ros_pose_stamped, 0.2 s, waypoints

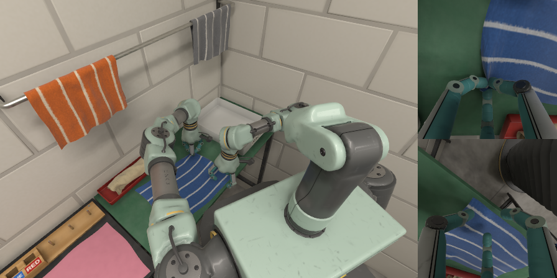R 395 -43 855, 5 9 -99, -59 81 5, 52, tips 0 -34 146, 30 17 147, -29 17 147. L 594 12 836, -10 4 -99, -91 40 10, 1, tips 0 9 143, 7 -3 142, -7 -4 142. Base. Camera -64 210 1625, 64 -27 -72, -42 -91 -3
right_pose: {position: {x: 0.3948, y: -0.0433, z: 0.8548}, orientation: {x: -0.307, y: 0.950, z: 0.037, w: 0.036}}
right_gripper: {position: 0.0522}
right_thumb: {thumb_x: 0.0000, thumb_y: -0.0340, thumb_z: 0.1465}
right_index: {index_x: 0.0301, index_y: 0.0173, index_z: 0.1468}
right_middle: {middle_x: -0.0292, middle_y: 0.0167, middle_z: 0.1465}
left_pose: {position: {x: 0.5940, y: 0.0123, z: 0.8357}, orientation: {x: 0.548, y: -0.835, z: -0.044, w: 0.028}}
left_gripper: {position: 0.0005}
left_thumb: {thumb_x: 0.0000, thumb_y: 0.0092, thumb_z: 0.1435}
left_index: {index_x: 0.0067, index_y: -0.0035, index_z: 0.1423}
left_middle: {middle_x: -0.0069, middle_y: -0.0041, middle_z: 0.1424}
base: {forward: 0.0000, left: 0.0000, turn_left: 0.000}

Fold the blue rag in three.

right_pose: {position: {x: 0.3947, y: -0.0433, z: 0.8548}, orientation: {x: -0.307, y: 0.950, z: 0.037, w: 0.036}}
right_thumb: {thumb_x: 0.0000, thumb_y: -0.0346, thumb_z: 0.1465}
right_index: {index_x: 0.0301, index_y: 0.0178, index_z: 0.1468}
right_middle: {middle_x: -0.0298, middle_y: 0.0165, middle_z: 0.1463}
left_pose: {position: {x: 0.6022, y: 0.0180, z: 0.8355}, orientation: {x: 0.548, y: -0.835, z: -0.044, w: 0.028}}
left_gripper: {position: 0.0265}
left_thumb: {thumb_x: 0.0000, thumb_y: -0.0146, thumb_z: 0.1270}
left_index: {index_x: -0.0215, index_y: 0.0121, index_z: 0.1166}
left_middle: {middle_x: 0.0216, middle_y: 0.0120, middle_z: 0.1166}
base: {forward: 0.0000, left: -0.0001, turn_left: 0.000}
